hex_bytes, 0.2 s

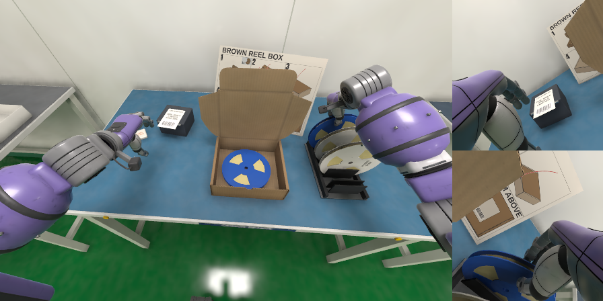R 368 394 448, 40 92 -2, 5 0 100, 17, tips 15 34 123, 21 65 125, 4 67 125, -13 68 122. L -235 383 354, 2 91 42, -3 42 -91, 74, tips 15 -2 125, 21 -91 125, 4 -92 125, -12 -92 122. Base. Camera 556, 0 78 63, 100 0 0

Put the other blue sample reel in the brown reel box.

7FF7FC805800800800BA68007A981380082080880380E8088008008008008008008008008003AC800800800800800800800800800800800800800800800
